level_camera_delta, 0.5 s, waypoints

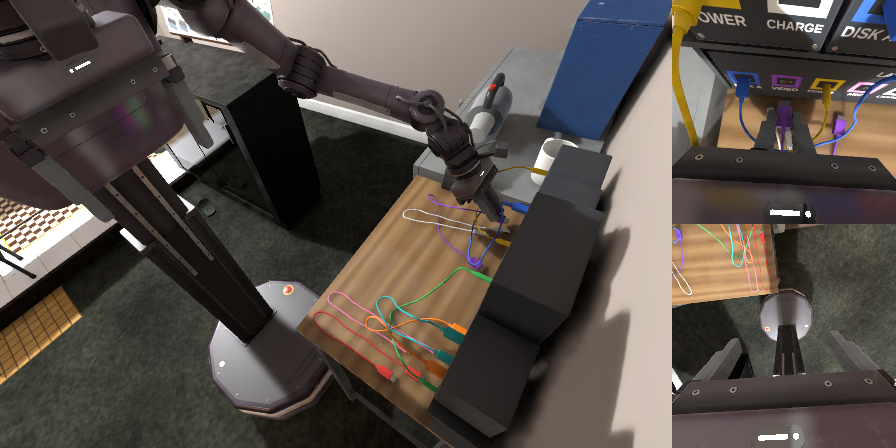R -214 182 242, 0 100 0, -62 0 -78, 110. L 274 599 475, 51 77 -39, -61 0 -79, 18. Base. Camera 676, -12 77 63, 99 16 0

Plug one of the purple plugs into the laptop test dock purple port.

R500500501 L516502488500499500491 B500500500
